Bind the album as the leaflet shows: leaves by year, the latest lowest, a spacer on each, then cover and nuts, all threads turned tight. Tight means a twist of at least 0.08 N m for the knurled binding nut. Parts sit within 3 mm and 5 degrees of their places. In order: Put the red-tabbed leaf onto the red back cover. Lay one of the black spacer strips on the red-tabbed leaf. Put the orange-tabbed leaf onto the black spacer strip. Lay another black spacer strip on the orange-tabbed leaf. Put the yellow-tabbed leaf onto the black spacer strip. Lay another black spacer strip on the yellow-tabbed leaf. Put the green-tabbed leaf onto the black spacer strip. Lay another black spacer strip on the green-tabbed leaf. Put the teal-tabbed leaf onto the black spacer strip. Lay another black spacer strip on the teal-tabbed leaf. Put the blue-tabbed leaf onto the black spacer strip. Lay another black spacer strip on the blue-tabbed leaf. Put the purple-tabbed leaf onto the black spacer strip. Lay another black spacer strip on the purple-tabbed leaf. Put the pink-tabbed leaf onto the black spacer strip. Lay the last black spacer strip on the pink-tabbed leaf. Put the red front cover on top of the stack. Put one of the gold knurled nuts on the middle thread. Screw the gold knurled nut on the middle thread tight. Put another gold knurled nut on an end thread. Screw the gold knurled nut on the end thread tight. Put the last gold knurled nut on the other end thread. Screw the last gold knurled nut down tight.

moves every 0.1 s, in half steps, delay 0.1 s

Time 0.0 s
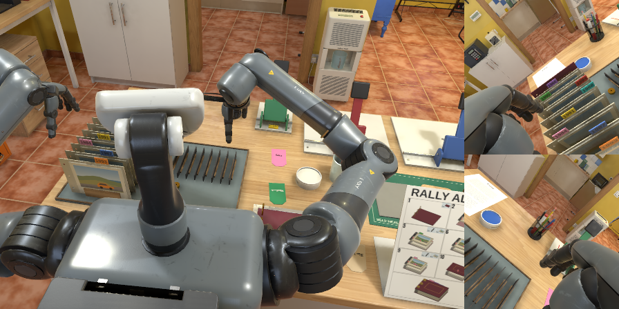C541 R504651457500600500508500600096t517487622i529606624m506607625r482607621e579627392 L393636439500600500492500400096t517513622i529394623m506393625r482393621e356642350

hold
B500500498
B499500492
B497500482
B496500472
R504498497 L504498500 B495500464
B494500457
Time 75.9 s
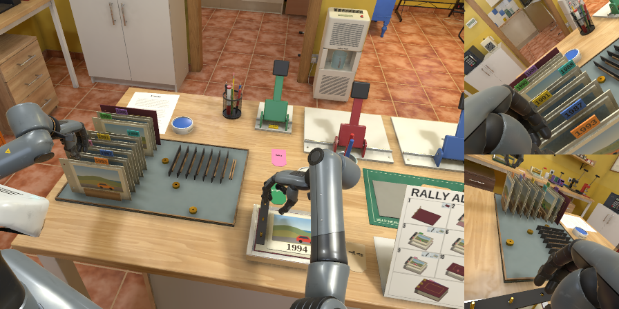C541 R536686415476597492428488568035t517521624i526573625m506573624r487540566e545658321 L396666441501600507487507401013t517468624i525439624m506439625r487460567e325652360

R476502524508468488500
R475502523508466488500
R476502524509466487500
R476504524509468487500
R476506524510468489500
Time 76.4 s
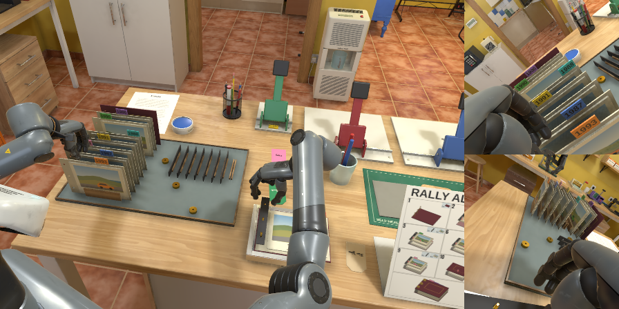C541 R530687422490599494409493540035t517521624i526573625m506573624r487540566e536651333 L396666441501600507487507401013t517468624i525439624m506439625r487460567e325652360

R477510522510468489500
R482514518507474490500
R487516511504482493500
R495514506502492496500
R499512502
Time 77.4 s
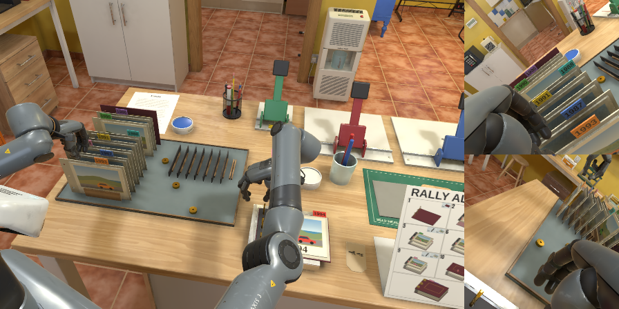C541 R525692427500600500401500516036t517521624i526573625m506573624r487540566e526646342 L396666441501600506487507401013t517468624i525439624m506439625r487460567e325652360

R521480477493530510500
R524486476492532512500e550524456
R525490477491534513500
R524492476491534513500
R522492475491534513500
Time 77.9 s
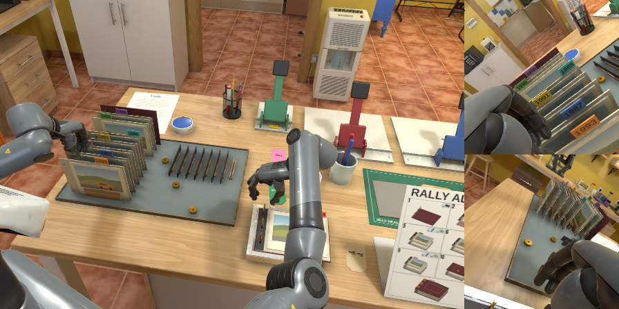C541 R530688422490599494410493542036t517521624i526573625m506573624r487540566e537652333 L396666441501600506487507401013t517468624i525439624m506439625r487460567e325653360

R524492474491534513500
R526494475491534513500
R524496474489534512500
R524496476489534512500
R524496474491534513500
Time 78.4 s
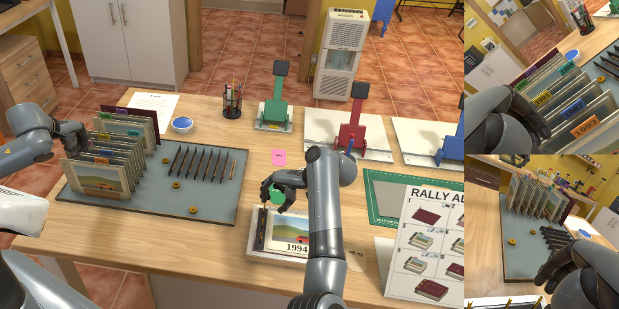C541 R536686415476597491429488569036t517521624i526573625m506573624r487540566e545658320 L396666441501600506487507401013t517468624i525439624m506439625r487460567e325652360

R524496474492534512500
R524496474492534512500
R524496476491534513500
R524498476491534513500
R523498473492532512500
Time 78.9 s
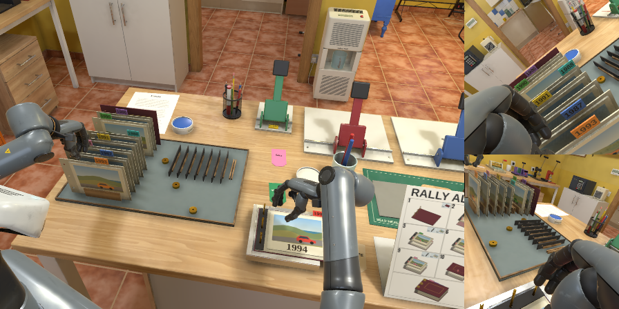C541 R542685408462592494457488589036t517521624i526573625m506573624r487540566e551663307 L396666441501600506487507401013t517468624i525439624m506439625r487460567e325652360

R523498473490534511500
R523498473489534512500
R524498474491534513500
R524498474491534513500e510500449
R523498473492532512500e510496449
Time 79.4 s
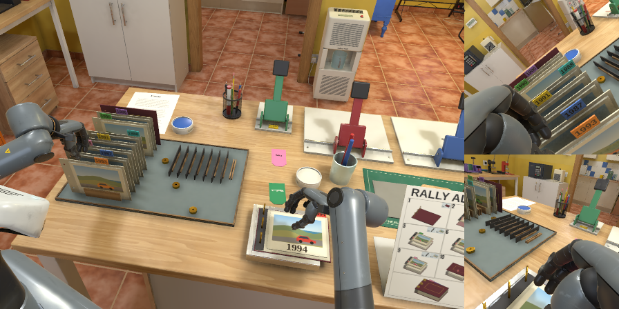C541 R548684401451587500489493599036t517521624i526573625m506573624r487540566e554666293 L396666441501600506487507401013t517468624i525439624m506439625r487460567e325652360

R520498474492530512500
R516498481493524510500
R511500488495516506500
R505500494497508501500
R501500498500502500500
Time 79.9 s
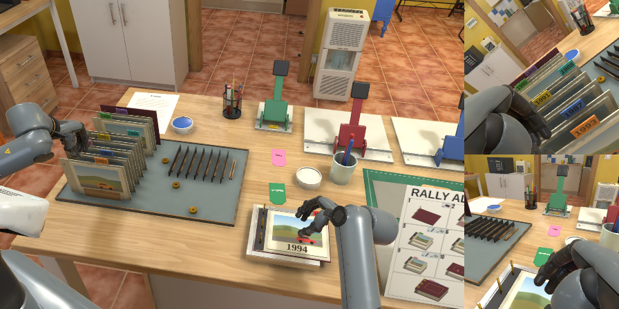C541 R553683396444582508514500599036t517521624i526573625m506573624r487540566e556665283 L396666441501600507487507401013t517468624i525439624m506439625r487460567e325653360

hold
hold
L502512501
L504526502500502500500
L504540502
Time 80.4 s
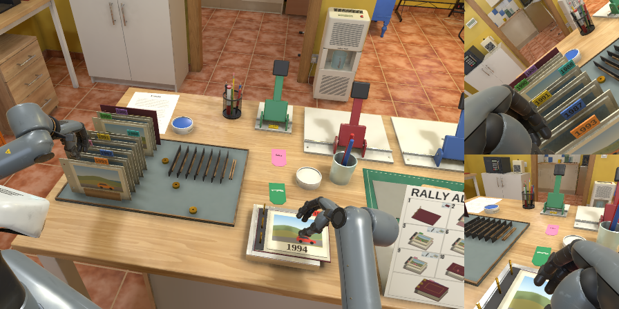C541 R553683396444582509515500599036t517521624i526573625m506573624r487540566e556665282 L396667441501600507487507401013t517468624i525439624m506439625r487460567e325653360

L505548503500502500500
L504544502500502500500
L502532501
L503516499
L501506498
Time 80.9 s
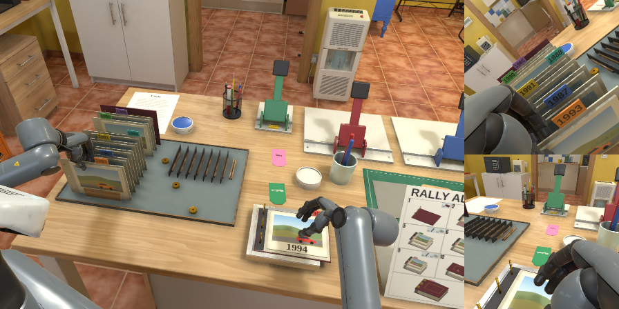C541 R553683396444582508515500599036t517521624i526573625m506573624r487540566e556665282 L397678442501600506485506401013t517468624i525439624m506439625r487460567e325655358

hold
L500500500t500496500i500502501m500503500
Lt500494500i500504501m500505500
Lt500494500i500505500m500505500
Lt500494500i499507500m500506500
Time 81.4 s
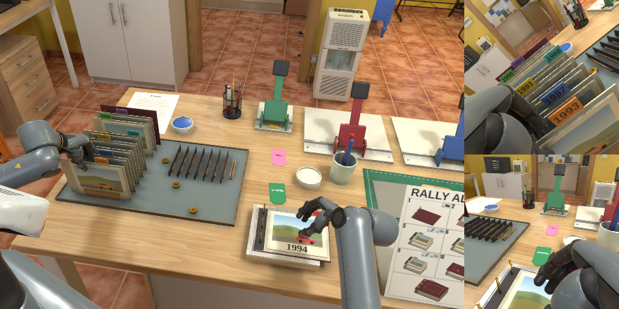C541 R553683396444582509515500599036t517521624i526573625m506573624r487540566e556665282 L397678442501600506485507401008t517465624i525440625m506441625r487460567e325655358

Lt500497499i500504499m500501499
Lt501487495i499508497m500506496r500500499
R500498500t500503500i500497500m500498500 Lt503476489i499513494m500512493r500500497
R503492499502502505500t500509500i499492500m500492500 L500494500t505468484i499517492m500516492
R507484499503502511500t500506500i499494500m500494500 L501484498t505470484m500515492r500500497
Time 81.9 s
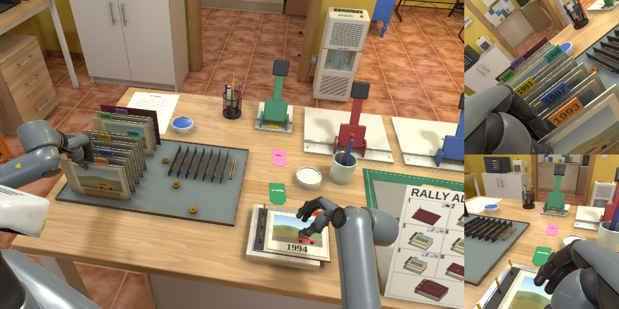C541 R553683396444582508515500599035t517521624i526572625m506573624r487540566e556665283 L397679442501600506485506401000t517460623i524444625m506444624r487460565e325655358

R513474500506500519500t501509498i500496499m500496499r500500499 L503466499t505469484i499517492m500515492r500500497e500484509
R518462500509500527500t500501500i500498500m500499500r500500501 L507450499r500500497e502478517
R521460499510502530500t500502500i500496500m500496500 L513430500r500500497e506468528
R521460499510502532500m500497501r500500501 L521416498
R517464498510500532500t500503500i500497500m500496500 L543418495496502494500r500499497
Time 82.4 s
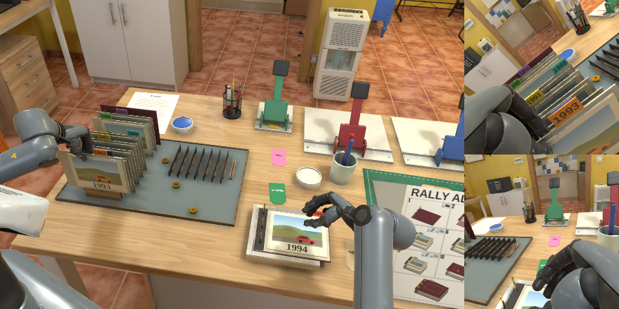C541 R557675396429569514517497599019t517529623i525565625m506566624r487540567e555666284 L399668442501600507485507401000t516460623i524444625m506444624r487460561e326651361

R518468496512500533500t501510498i500495499m500496499r500500498 L564432493492506485500
R518472496510502532500t499500500i500499500m500498500r500500499 L582464493487508477500e520448540
R515476497509502534500t500505499i500497499m500497499e496506503 L594494492483510471500i499518492r500499499e518450531
R515478497509500534500t499497501i500502501m500501501r500500501e491514513 L599510490482510469500
R516478495512498533500e488518519 L604516490485510468500
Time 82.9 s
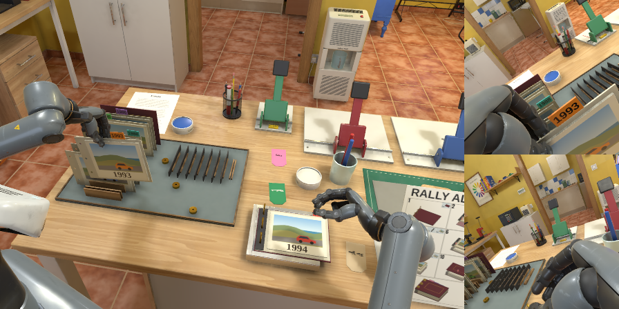C541 R560666395412542521519492598009t517534623i525560624m506561624r487540566e554669286 L418655439516599497481500402000t516460623i524445625m506444624r487459558e330637372

R519480494512498533500t500497501 L605512489489510469500r500499499
R522482493510498532500 L607508485491510469500
R523482494510498532500 L608500482495508470500
R524484492510496532500 L609496480499506472500
R527486491512496533500 L610492478500506473500
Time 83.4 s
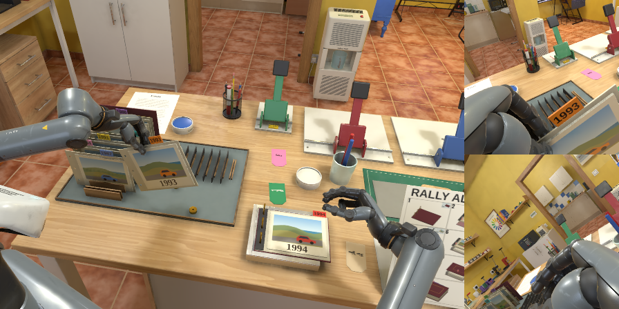C541 R566659394403511522521488597013t517533624i525562625m506562625r487540567e551673291 L446657435541590484472496404000t516460623i524444625m506444624r486457556e339636382

R530486490512496533500 L609488475502506474500
R524484492511496531500 L609484473505504473500
R517484493510496528500 L605482471507502474500
R505486496507496522500 L601480464506500476500
R494488499504498513500 L599480456507498477500
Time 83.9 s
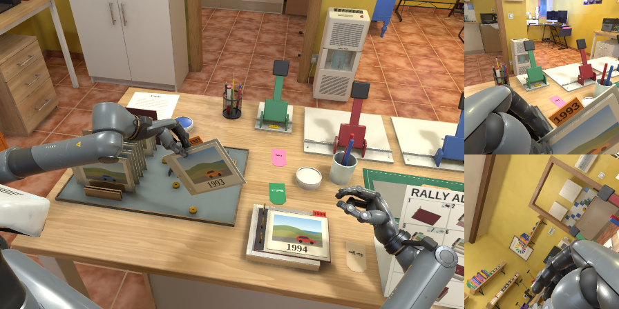C541 R572654391404480518521484596013t517532624i525562625m506562625r487540567e549674297 L475653430560579484469505405000t516460623i524444625m506444624r486457556e356650395

R494492499 L594480445509494478500e578538522
R496498498 L587480435510490480500e580534519
R498500499 L578482423511488483500e589534514
L570486417510486485500e595530508
L570490421509484487500e598518506
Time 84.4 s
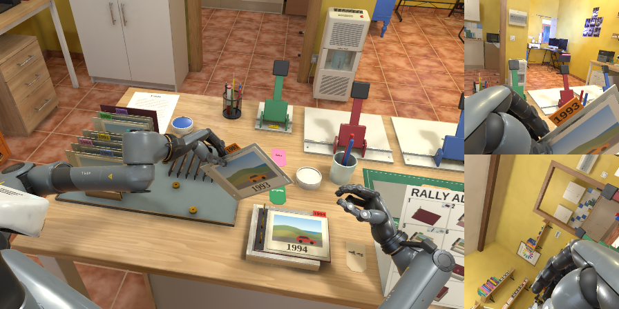C541 R571653391405474517522483596013t517532624i525562625m506562625r487540567e548675297 L500648415573568495478517404000t516460623i524444625m506444624r486457556e379660401

L571494428510486489500
L556500452505492494500
L537504476502498496500
L517504493t506470485
hold
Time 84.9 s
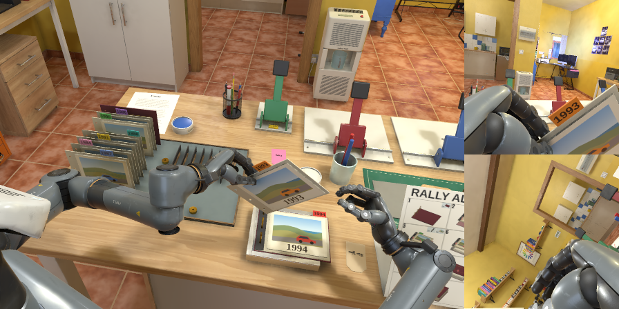C541 R571653391405474517522483596013t517532624i525562625m506562625r487540567e548675297 L516647401578562506489524403000t516460623i524444625m506444624r486457556e401664401

hold
hold
R488500501501500503500
R477500502
R462498503500502504500
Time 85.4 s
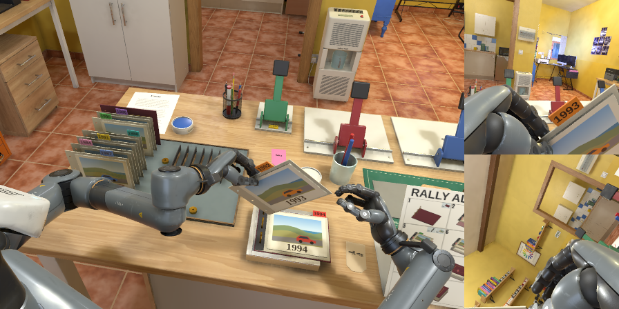C541 R570653391405474517522483596013t517532624i525562625m506562625r487540567e547676297 L517647401578562506489524404000t517460623i524444625m506444624r486457556e401664401

R453494503500504504500
R461494502501502503500
R472494501e495510484
R486496502
R496498500
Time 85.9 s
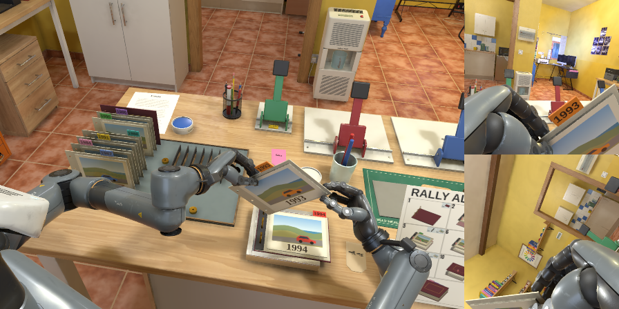C541 R561651392406471518524484596013t517532624i525562625m506562625r487540567e544682291 L517647401578562506489524404000t517460623i524444625m506444624r486457556e401664401

hold
Rt500503500i500496500m500497500
Rt500505500i499494500m500495500
Ri499494500m500494500
Rt500505500i499493500m500494500
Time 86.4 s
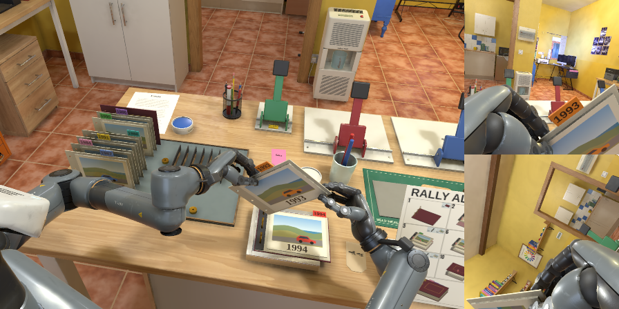C541 R560651392406471518524484596005t517536624i524557625m506558625r487540567e544682291 L517647401578562506489524404000t517460623i524444625m506444624r486457556e401664401

Rt500504500m500494500
Rt500506498i500495498m500497498
Rt502519492i499491495m500493495r500500497
Rt504531485i499486492m500488492
Rt505532484i499483492m500486492r500500497 Lt504477490i499515494m500511495
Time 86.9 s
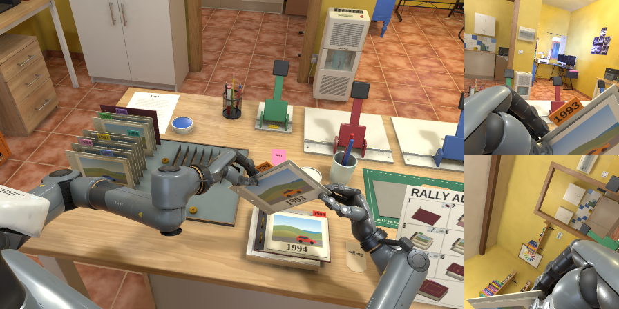C541 R560651392406471518524483596000t517538623i524554625m506555624r487540565e544682291 L517647401578562506489524404000t517460623i524444625m506445624r486457556e401664401

Rm500485492r500500497 Lt501492497i500505498m500504498
Rr500500497 Lt500501500i500499500m500499500
Rt505530485i499482492r500500497 Lt500501500i500499500m500499500
Rr500500497 Lt500501500i500498500m500498500
Lt500501500i500498500m500498500
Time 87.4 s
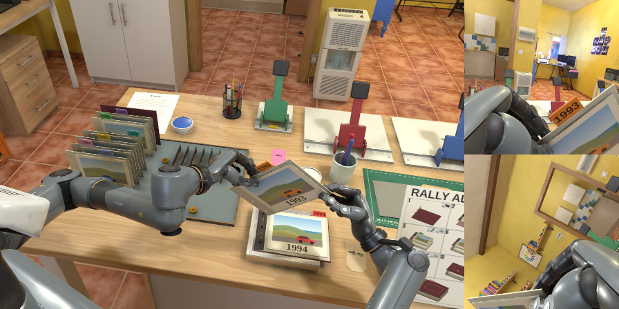C541 R560651392406471518524484596000t517539623i524554625m506554624r487541561e544682291 L517647401578562506489524404003t517462623i524442625m506443625r486457556e401664401

Rr500501497 Lt500505500i500495500m500495500r500501502
Lt500505500i500496500m500496500r500501505
Li500498500m500498500r500502506
Rr500501499 Lr500502506
L498498499r500501505
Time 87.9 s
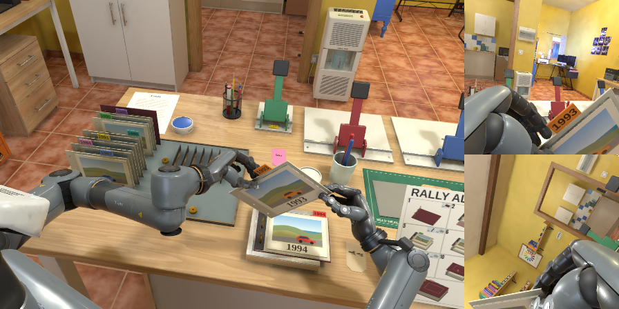C541 R560651392406471518524484596000t517539623i524555625m506554624r487542557e544682291 L517647401578562506489524404013t516468623i525438625m506438624r487459562e401664401

L488490501502502501500
L477482502503504504500r500500502
L475478505506512510500
R500500500 L478478507510522516500r500500501e463466515
R506506496496502503500 L487484511512528520500e463460515
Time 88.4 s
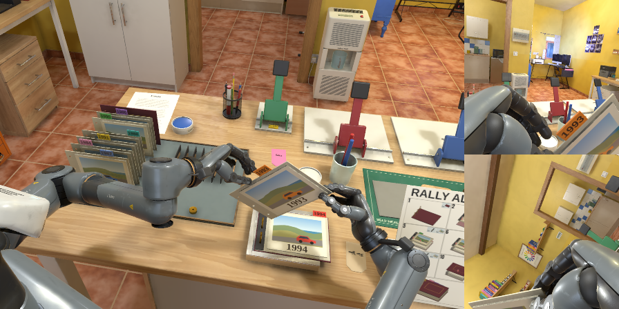C541 R560651392406471518524484596000t517539623i524555625m506554624r486542557e544682291 L512643401575566503481527406013t516468623i525438625m506439624r487460566e397662402

R515514492490504502500 L496492512514528521500
R524524483479506502500 L505498512514528521500
R530530477470506505500 L510502512512530520500
R530532473466508505500 L510502512512530520500
R530530473465508502500 L509502514514528521500
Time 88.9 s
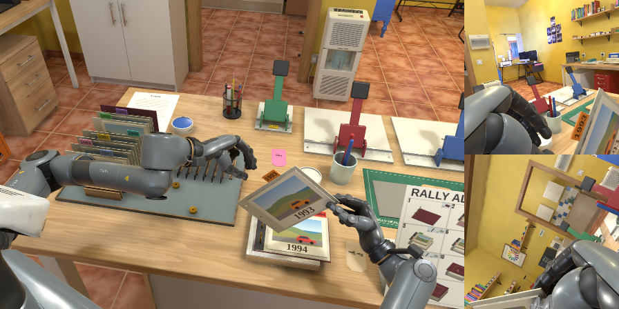C541 R566657389408473527528501596000t517539623i524555625m506554624r486542557e546682284 L512643404561579493451531419013t516468623i525438625m506439624r487460567e391652405

R528528472464508504500 L510502512515528519500
R527528473464510504500 L508504511515530519500
R521526477466512505500 L508506511514530516500
R517522480467514508500e514466446 L507504513514530516500
R514518482467516508500 L505504512517530515500
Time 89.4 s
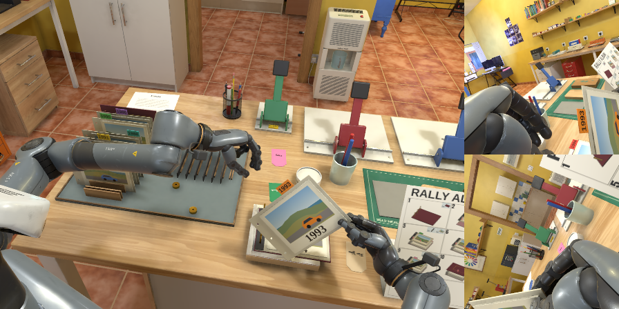C541 R573665382413481544537533587000t517539623i524555625m506554624r486542557e550676270 L514644407545589490426530440013t516468623i525438625m506439624r487460567e391644407

R512514486467516508500 L505504512518532514500
R508512488469518509500 L505506512516532513500
R505512491470520510500 L505506512516530513500
R502510492472522510500 L505508512518532514500
R499508493472522510500 L506508510519532512500
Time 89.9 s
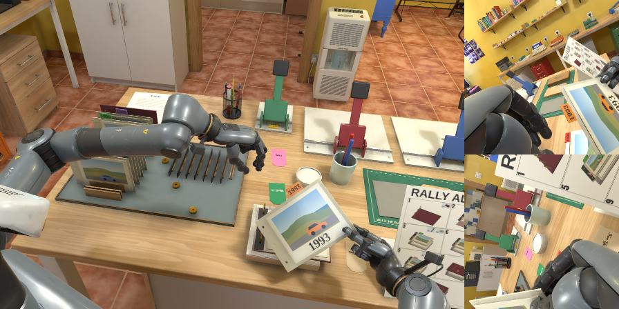C541 R576669380423489563546560566000t517539623i524555625m506554624r486542557e552665257 L515646410531595493409527470013t516468623i525438625m506439624r487460567e394638407

R498508495472522510500 L506510510517532511500
R497506496473522513500 L507512513517530511500
R496508500475524514500 L509516514520530510500
R495510502475524514500 L511518514520532510500
R493510505477524518500 L512520515520532510500
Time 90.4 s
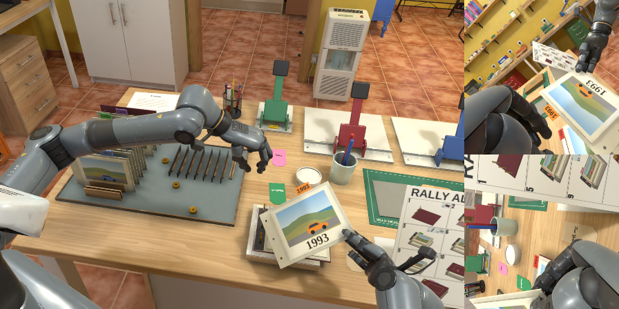C541 R576672379439499580549578538000t517539623i524554625m506554624r486542557e554647249 L517649414521598503402521503013t516468623i525438625m506439624r487460567e400635407

R493512510480526521500 L514524516521530511500
R491516513484526523500 L516526517521530511500
R489518517489526526500 L516528517521530511500
R487524520493524528500 L518528518521530511500
R485530521493524526500 L518530518521528511500
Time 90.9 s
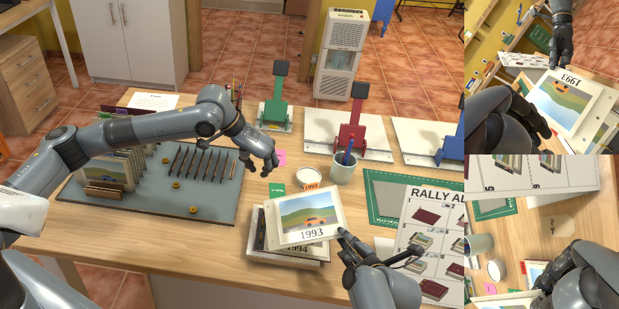C541 R574676383459501591537592515000t517539623i524554625m506554624r486542557e556634251 L521656419514598517406507534013t516468623i525438625m506439624r487460567e409634406

R486536518496520521500 L519532516520528510500
R492536512497514514500 L517530515518526509500
R495528506498506508500 L513524514515520506500
R499516502501502503500 L509516509512512504500
R500506500t506530485i498481492m500486493r500501500 L503506504505506503500
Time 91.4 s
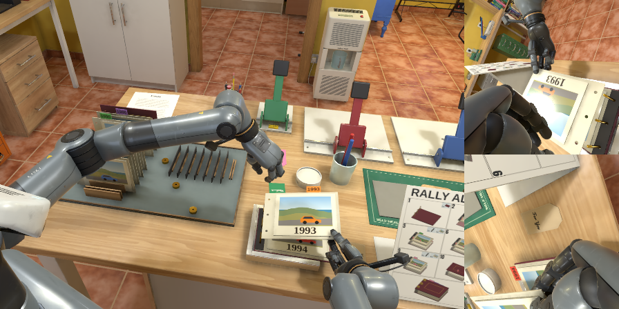C541 R573684387471499596525596509000t517539623i524554625m506554624r486542557e557638254 L526664423512595530416494554013t516468623i525438625m506439624r487460567e418634403

R498502499
hold
hold
R496498500494502504500
R491496500489504508500
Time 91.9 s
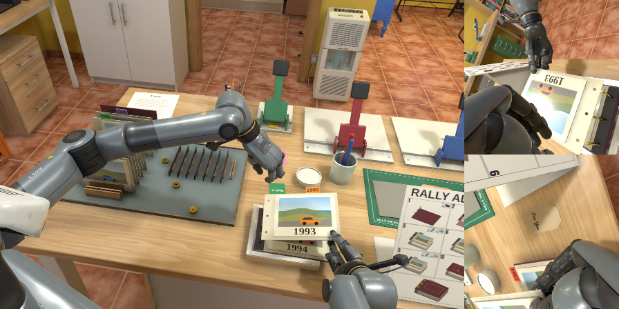C541 R572685387471499596525596508000t517539623i524554625m506554624r486543557e557639254 L526665424511594531417492555013t516468623i525438625m506439624r487460567e420634403

R486496502486504509500
R486496502486502509500
hold
R498498499497500501500
hold
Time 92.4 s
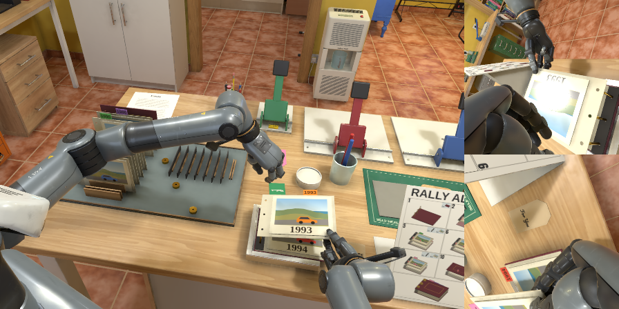C541 R570684387473507596519598498000t517539623i524554625m506554624r486543557e558638255 L526665424511594531417492555013t516468623i525438625m506439624r487460567e420634403

hold
R499504502
R501508503499500502500
R502512501
R500514500
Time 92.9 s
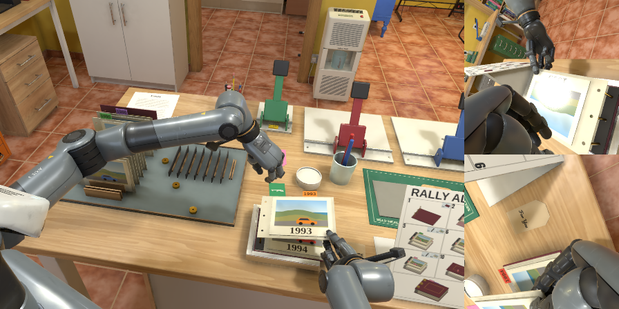C541 R570686387474508596519598497000t517539623i524554625m506554624r486543557e558639256 L526665424511594531417492555013t516468623i525438625m506439624r487460567e420634403

R498514499
R498514499
R500516500
R500514500
R500508500
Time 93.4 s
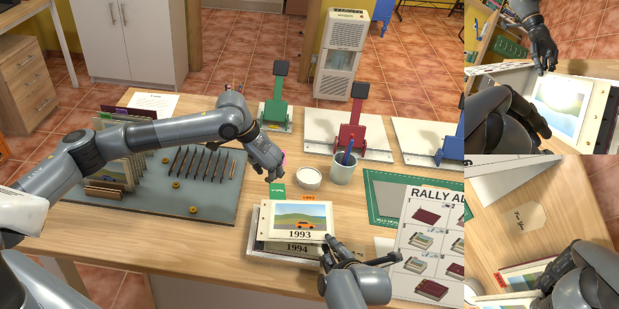C541 R570690387473508596519598497000t517539623i524554625m506554624r486543557e558641256 L526665424511594531417492555013t516468623i525438625m506439624r487460567e420634403

hold
hold
hold
hold
R498502499499500493500 L493508510499496497500
R496506500499500484500 L483518520499492497500
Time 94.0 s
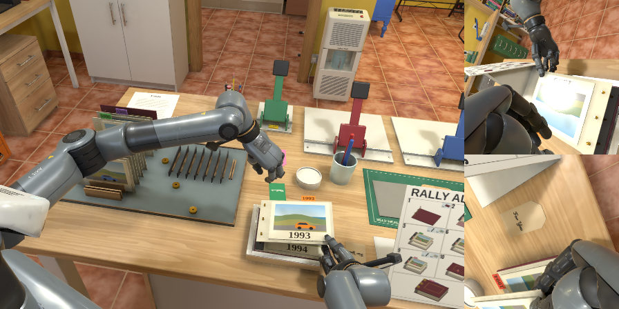C541 R570691387473508596519598497000t517539623i524554625m506554624r486543557e558642256 L526665424511594531417492555013t516468623i525438625m506439624r487460567e420634403

R493506501498500481500 L465534538498486495500e455518513
R491506500498500483500t504524489i499485493m500491495e500500500 L453548552496480491500e443526515
R495500502498500490500t501508497i500495498m500497498 L447558563497476489500
R496496503t500499500i500501500m500501500 L449560564497478489500
R498496499t500499500i500501500m500501500 L445560564498478490500
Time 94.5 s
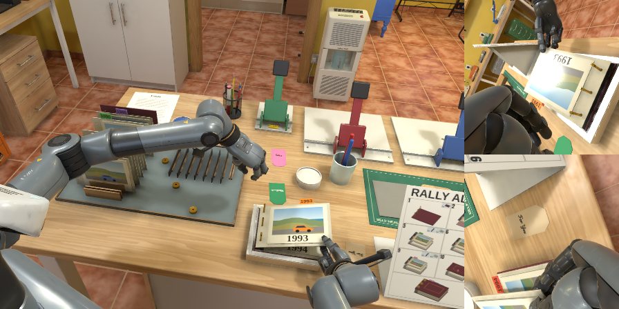C541 R569692388475513596532595495000t517538623i524555625m506554624r486543557e558642256 L515677437513594531408499540013t516468623i525438625m506439624r487460567e408640406

R498496499t500499500i500502500m500502500 L445556564500478491500
R498502499494502504500t500499500i500502500m500502500 L440554564499478493500
R501510498484504505500t500495500i501507500m500505500r500499501 L437552562499478493500
R503516499478504507500i501506499m500505500r500499505 L442554560499480493500e457520496
R503522499473506509500t500497500i500503499 L452556554498482495500
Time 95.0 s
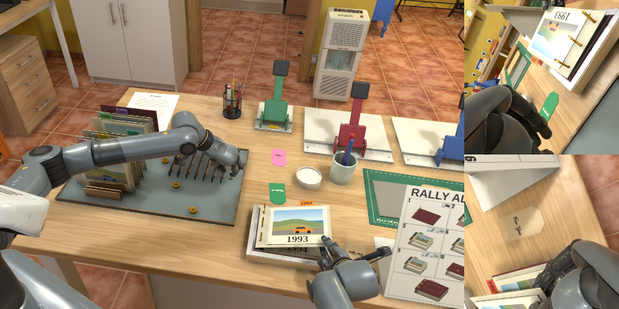C541 R569693387476520595529595487010t517533623i525560625m506559625r486543557e558642257 L499692454513594532402507520013t516468623i525438625m506439624r487460567e393649406

R503524495470506510500r500499505 L469546538499488497500
R503524490473506509500r500499505 L486534522
R498520481484504505500r500499504 L497516510
R496514473493500501500i500499500r500499503
R496508473
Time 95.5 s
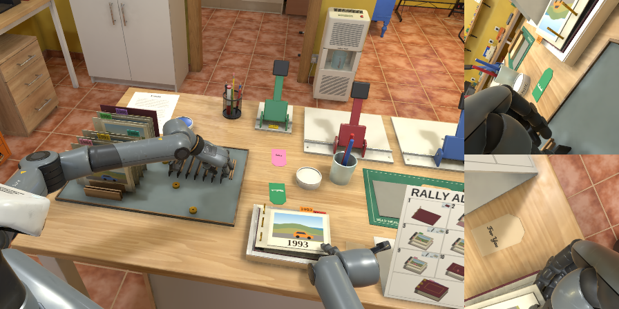C541 R569700384478537590522592467014t517532623i525563625m506562625r487541565e559643262 L493701462512594533401509513013t516468623i525438625m506439624r487460567e390653405

R496502478
R496492478
R496476478
R498450479501496498500
R499432484503488495500
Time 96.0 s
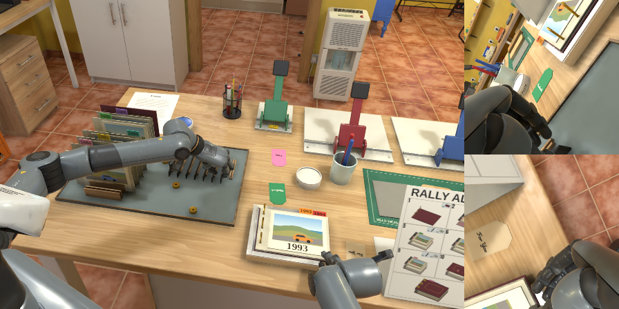C541 R568697378478538590522592467014t517532623i525562625m506562625r487540566e558637257 L493701462512594533401508513013t516468623i525438625m506439624r487460567e390653405

R500444496506478492500
R504470506510470489500
R505488512511466488500
R507496513511466488500
R505498512511466488500
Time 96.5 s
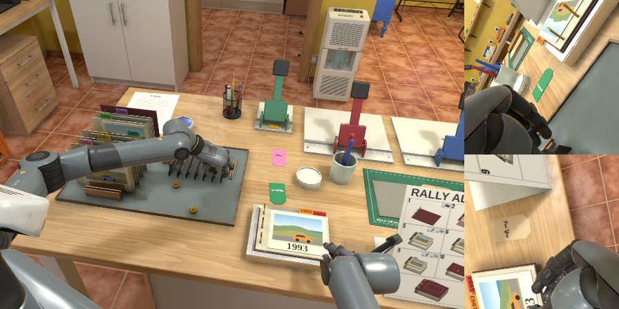C541 R568687378460534585538591481014t517532623i525562625m506562625r487540566e557630255 L493701462512594533401508513013t516468623i525438625m506439624r487460567e390653405

R503500513512466486500
R504500513510466485500
R504502513510466485500
R503502513512466486500
R502500510513468484500e503516511
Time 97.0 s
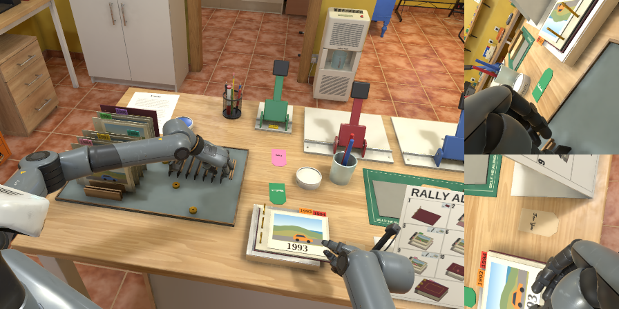C541 R569687381439534572552585504014t517532623i525562625m506562625r487540566e558637258 L493701462512594533401509513013t516468623i525438625m506439624r487460567e390653405

R503498508514468482500e503514515
R502496510514468482500
R500498509514468482500
R499498506514470482500
R499496506514470482500
